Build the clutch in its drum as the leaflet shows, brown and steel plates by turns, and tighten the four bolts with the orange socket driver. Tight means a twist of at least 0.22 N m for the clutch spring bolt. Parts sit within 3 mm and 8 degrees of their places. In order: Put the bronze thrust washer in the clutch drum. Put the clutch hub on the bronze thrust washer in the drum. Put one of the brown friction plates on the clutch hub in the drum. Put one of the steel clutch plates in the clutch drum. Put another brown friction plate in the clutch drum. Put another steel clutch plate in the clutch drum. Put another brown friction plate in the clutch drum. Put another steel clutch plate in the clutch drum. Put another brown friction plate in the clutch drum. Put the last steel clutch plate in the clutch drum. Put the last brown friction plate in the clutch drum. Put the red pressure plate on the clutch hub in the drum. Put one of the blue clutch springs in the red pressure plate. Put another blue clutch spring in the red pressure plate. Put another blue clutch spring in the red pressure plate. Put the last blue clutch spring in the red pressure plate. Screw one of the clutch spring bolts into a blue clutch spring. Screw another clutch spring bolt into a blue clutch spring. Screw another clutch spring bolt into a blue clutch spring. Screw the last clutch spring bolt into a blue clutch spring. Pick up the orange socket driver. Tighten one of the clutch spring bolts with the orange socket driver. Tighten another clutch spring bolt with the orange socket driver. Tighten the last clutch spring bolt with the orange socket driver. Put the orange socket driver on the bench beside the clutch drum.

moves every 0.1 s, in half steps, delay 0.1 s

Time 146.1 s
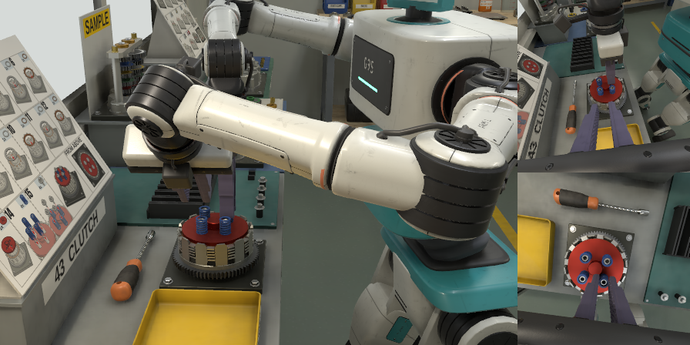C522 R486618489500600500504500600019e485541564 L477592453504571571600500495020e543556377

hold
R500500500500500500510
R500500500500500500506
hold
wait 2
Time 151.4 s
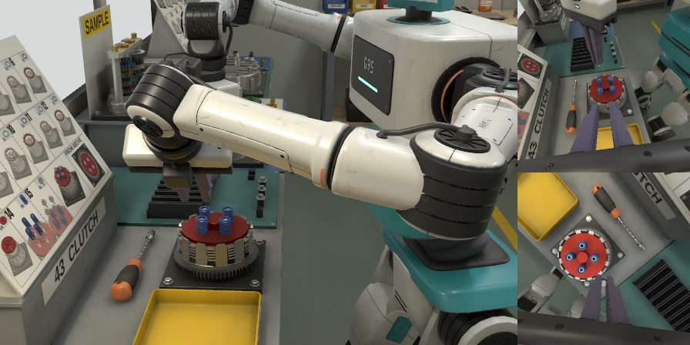C522 R478604498501600500437500577009e486537572 L477592453504571570600500495020e543556377

R493506424498470501500
R493510434498472501500
R496522459498484501500
R497530484498494501500
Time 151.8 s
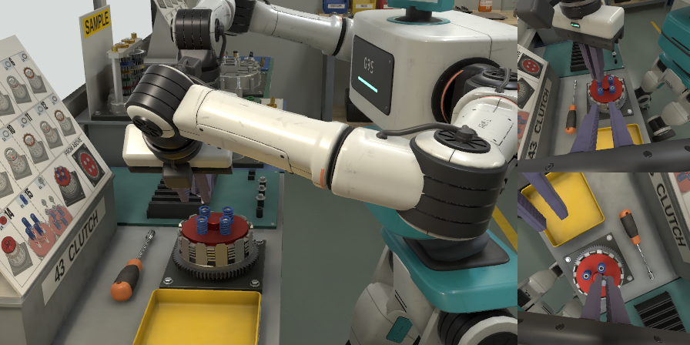C522 R476606482501600501420500560009e486540556 L477592453504571570600500495020e543556377

R499520498
R500508500
hold
R500500500
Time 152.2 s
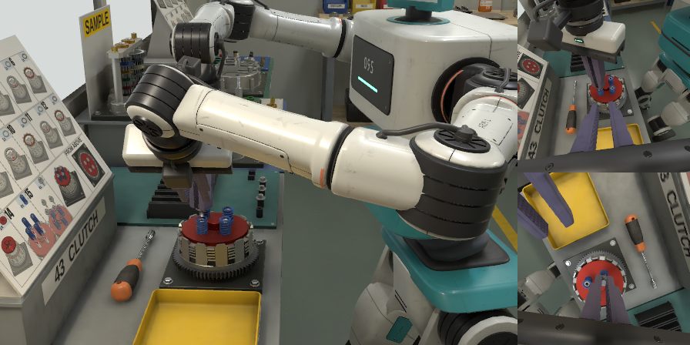C522 R476610479500600500419500558009e485542554 L477592453504571570600500495020e543556377

hold
R498504501
R498510501
R501512502
R501510502
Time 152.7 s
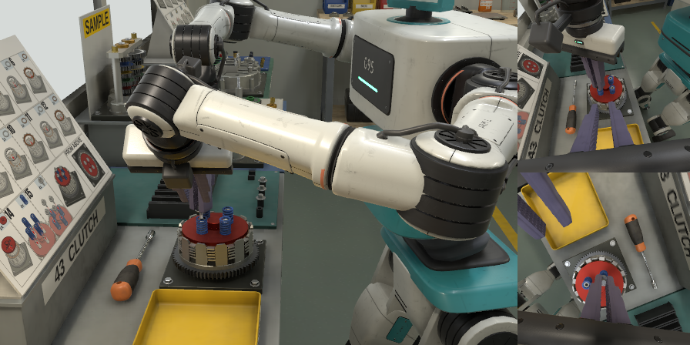C522 R476611480500600500419500558009e485543554 L477592453504571571600500495020e543556377

R500510500
R500508500
hold
hold
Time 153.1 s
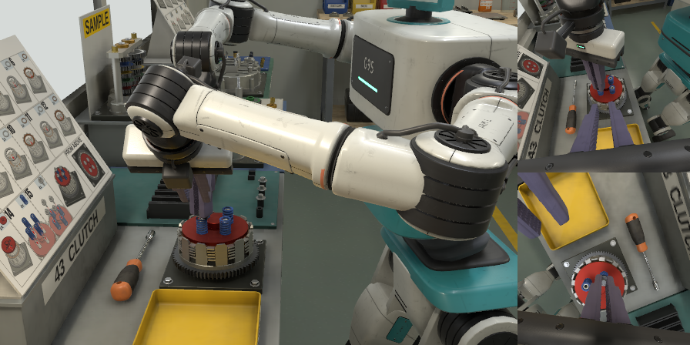C522 R476613480500600500419500558009e485544554 L477592453504571571600500495020e543556377

R500502500500548500500
R500502500500598500500e503486497
R500502500500614500500
R501502502500616500500
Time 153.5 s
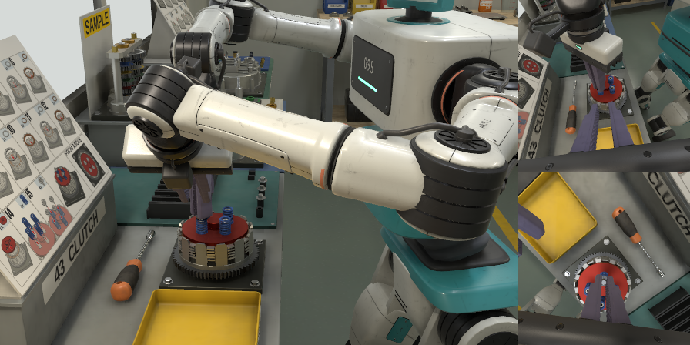C522 R476613479500600500445500583009e485542554 L477592453504571571600500495020e543556377

R501500502500616500500
R501502502500616500500e504482499
R500502500500616500500
R500502500500616500500
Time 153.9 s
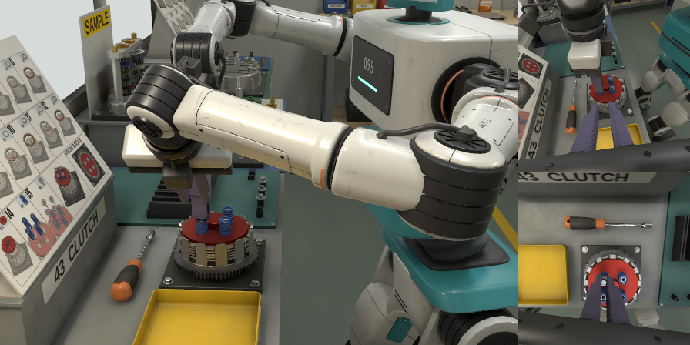C522 R476613480500600500529500596009e486539554 L477592453504571571600500495020e543556377

R500502500500616500500
R501502502500616500500e507478496
R500500500500616500500
R500500500500616500500
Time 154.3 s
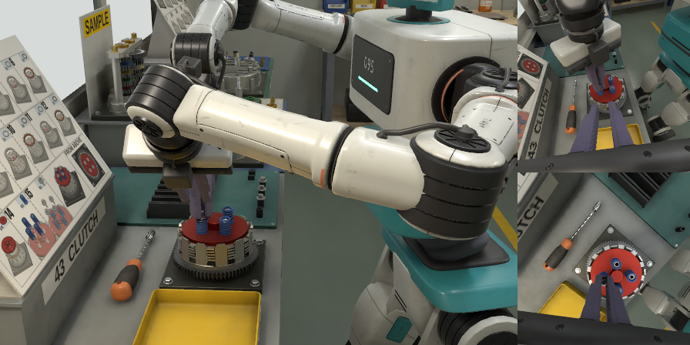C522 R476613480500600500593500538009e487535553 L477592453504571571600500495020e543556377

R500500500500616500500
R500502500500614500500
R500502500500614500500e513472494
R500502500500616500500
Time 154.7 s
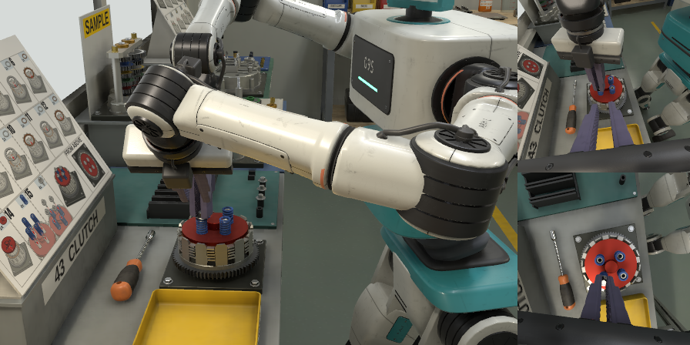C522 R476614480500600500588500453009e489531552 L477592453504571571600500495020e543556377

R500500500500616500500
R500500500500616500500
R500500500501616502500
R500502500501614502500
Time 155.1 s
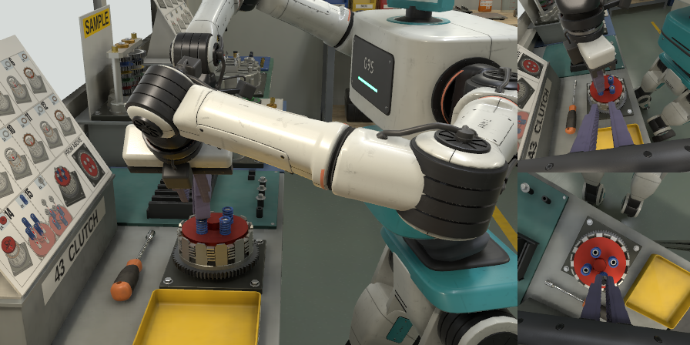C522 R476614480500600500519500402009e492525550 L477592453504571571600500495020e543556377

R498502501500614500500
R498502501500616500500e521470484
R500502500500616500500
R500500500501612502500
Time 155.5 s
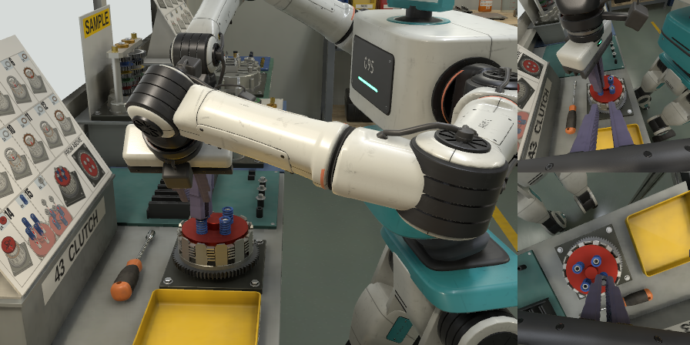C522 R476614480500600500437500423009e496520547 L477592453504571571600500495020e543556377

R501500502500592500500
R500500503500568500500
R500500500502544499500
R500502500502524499510
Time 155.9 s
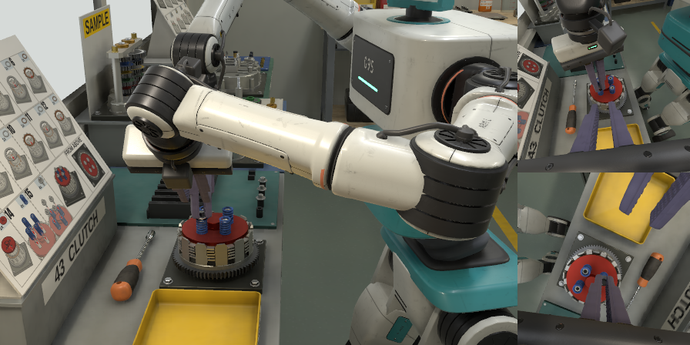C522 R476614480500600500402500482009e500515544 L477592453504571571600500495020e543556377

R501500502500510500500
hold
hold
hold
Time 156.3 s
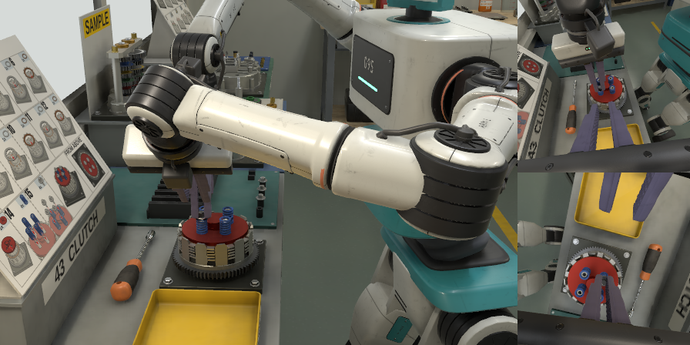C522 R476614479500600500400500493009e501514543 L477592453504571571600500495020e543556377

R499500498500500500500
R500498500500492500500
R505490509500454500500
R509482519500412500500
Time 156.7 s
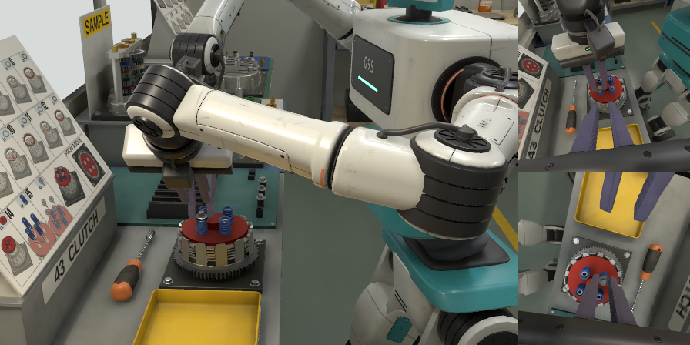C522 R476614480500600500400500491019e500514543 L477592453504571571600500495020e543556377

R513480531500394500503
R518484540500392500500
R522492550500392500500
R527498559500390500500
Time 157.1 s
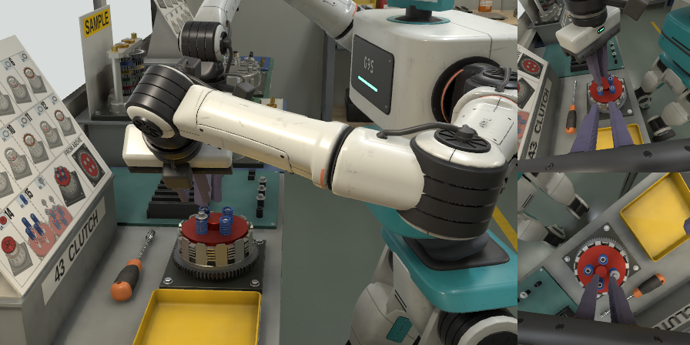C522 R479610486500600500432500426019e497515554 L477592453504571571600500495020e543556377

R530500562500390500500
R530500562500392500500e494512569
R528504563502392499500e497514566
R527506564502390499500
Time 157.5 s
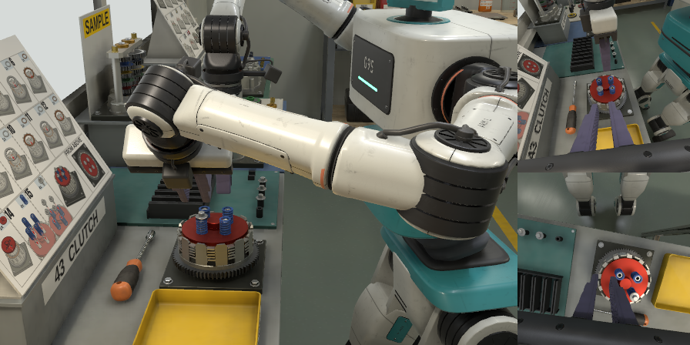C522 R485609499499600499510499400022e495517570 L477592453504571571600500495020e543556377

R525510563502390499500
R524512564502392499500
R523516563502392499500
R521518564500390500500e510530566
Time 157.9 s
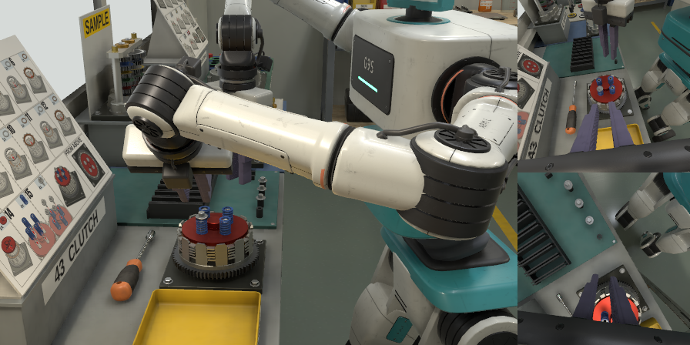C522 R491611513500600499580500440022e495523586 L477592453504571571600500495020e543556377

R520520562500390500500e514528565
R520520562502392499500e516532561
R520520562503392500500e520534562
R520522562500390500500e527534561
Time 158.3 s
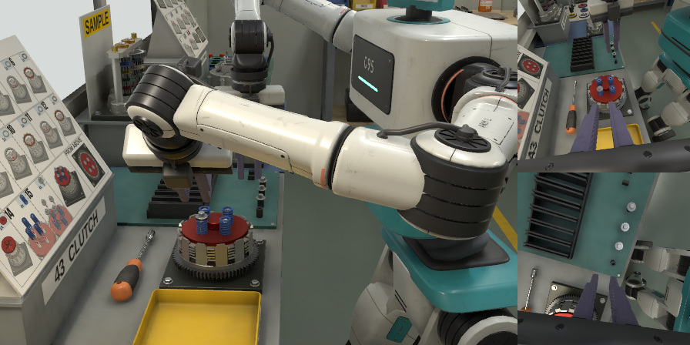C522 R496616527500600499598500519022e498530601 L477592453504571571600500495020e543556377

R517526556502390499500e524532556
R515530548503390500500e520532544
R510530536501390502500e516530531
R508530525502398499500e510526523
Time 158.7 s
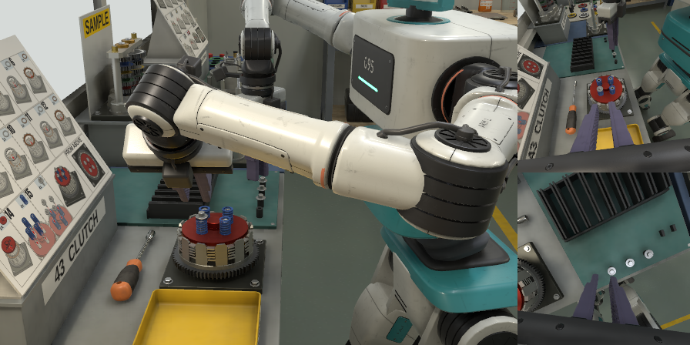C522 R499621539500600499551501586022e503538613 L477592453504571571600500495020e543556377

R505530515502438499500e501518507
R501526504500478500500
R500516500
hold
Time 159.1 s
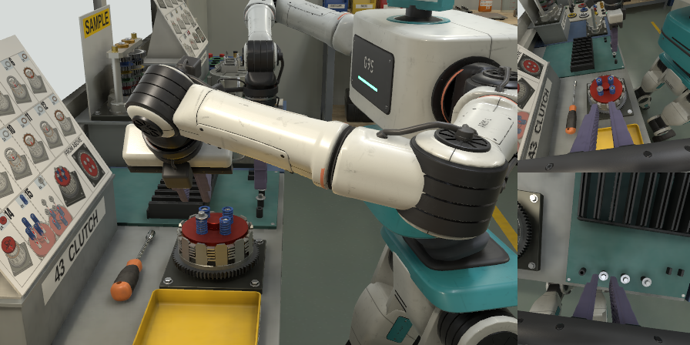C522 R501628543500600500504500600022e504542616 L477592453504571571600500495020e543556377

hold
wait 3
R499498498
hold
hold
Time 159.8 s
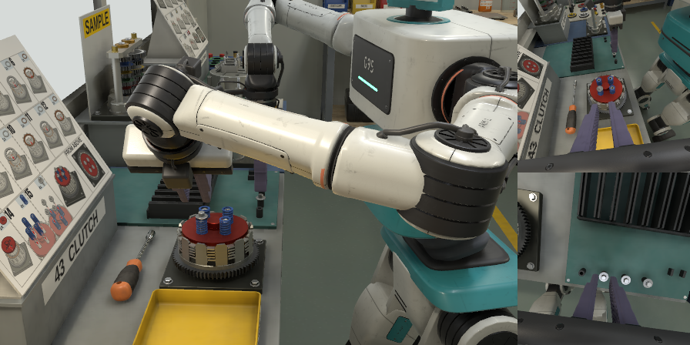C522 R501628543500600499504500600022e504543616 L477592453504571571600500495020e543556377

hold
R500502500500510500500
R500506500500520500500
R500508500500526500500
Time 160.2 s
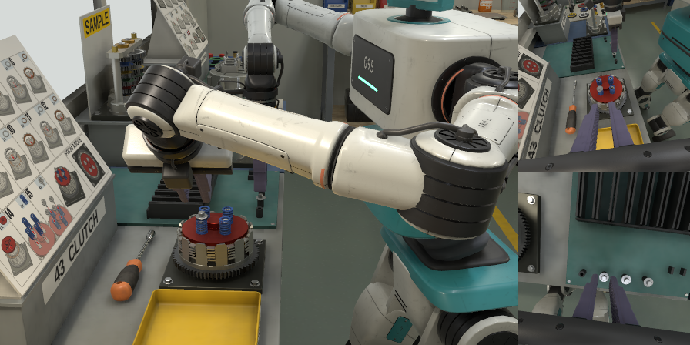C522 R500628543500600500510500600022e504543616 L477592453504571571600500495020e543556377

R501508502500530500500
R501510502500530500500
R500512500500526500500
R500516500500516500500
